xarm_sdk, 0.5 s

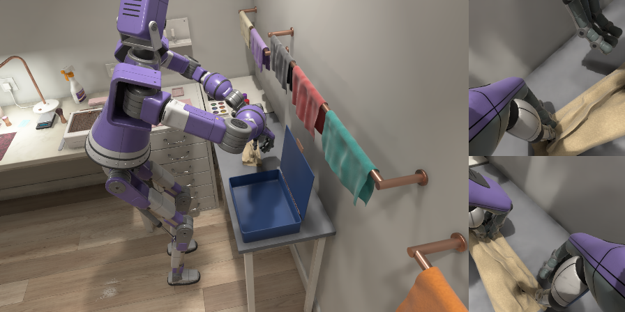R 469 0 799, -34 0 -94, 91 25 -33, 18, tips 15 30 124, 21 63 126, 4 64 126, -13 64 122. L 472 149 748, -13 -1 -99, -98 17 13, 0, tips 14 -39 126, 21 -52 126, 4 -49 126, -13 -47 122. Base. Camera 232 -1137 1757, 8 75 -65, 99 -16 -6
right.set_servo_cartesian([469.4, 0.2, 798.8, -160.6, -4.7, 103.4])
right.set_gripper_position(162)
right.move_thumb(15.3, 30.1, 124.2)
right.move_index(21.2, 63.0, 125.5)
right.move_middle(3.9, 63.7, 125.7)
right.move_ring(-12.8, 63.9, 121.9)
left.set_servo_cartesian([471.8, 149.0, 748.1, 172.8, -1.7, -99.8])
left.set_gripper_position(0)
left.move_thumb(14.2, -39.2, 125.6)
left.move_index(21.3, -51.5, 126.0)
left.move_middle(4.2, -48.9, 125.5)
left.move_ring(-12.5, -47.2, 121.7)
base.move(0.0, 0.0, 0.0)

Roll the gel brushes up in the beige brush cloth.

right.set_gripper_position(161)
right.move_thumb(15.2, 29.5, 124.3)
right.move_middle(3.9, 64.6, 125.4)
left.set_servo_cartesian([472.1, 148.9, 748.0, 172.8, -1.7, -99.8])
left.move_thumb(15.3, -49.0, 122.7)
left.move_index(20.5, -44.6, 124.1)
left.move_middle(4.3, -47.0, 124.6)
left.move_ring(-12.5, -47.1, 121.7)
base.move(0.0, -0.1, 0.0)
